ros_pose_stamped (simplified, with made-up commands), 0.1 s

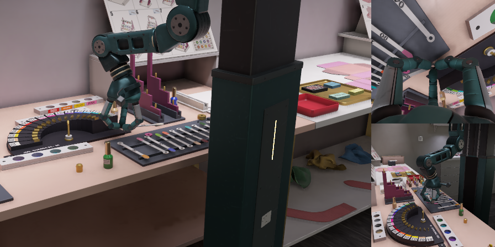R 292 40 43, 11 1 -99, 98 15 11, 10, tips 0 -13 136, 11 7 136, -12 7 136. Base. Camera -716 1043 564, 58 -75 -33, -78 -62 4
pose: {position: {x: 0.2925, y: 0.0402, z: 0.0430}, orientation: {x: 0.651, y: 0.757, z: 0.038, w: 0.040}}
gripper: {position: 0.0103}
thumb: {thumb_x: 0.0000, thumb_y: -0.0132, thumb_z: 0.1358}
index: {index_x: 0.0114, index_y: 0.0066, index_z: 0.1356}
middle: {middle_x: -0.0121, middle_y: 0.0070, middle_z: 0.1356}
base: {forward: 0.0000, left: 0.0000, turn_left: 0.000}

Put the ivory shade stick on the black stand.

pose: {position: {x: 0.2973, y: 0.0398, z: 0.0480}, orientation: {x: 0.586, y: 0.808, z: 0.039, w: 0.052}}
gripper: {position: 0.0000}
thumb: {thumb_x: 0.0000, thumb_y: -0.0113, thumb_z: 0.1345}
index: {index_x: 0.0087, index_y: 0.0051, index_z: 0.1337}
middle: {middle_x: -0.0092, middle_y: 0.0053, middle_z: 0.1336}
base: {forward: 0.0001, left: 0.0000, turn_left: 0.000}
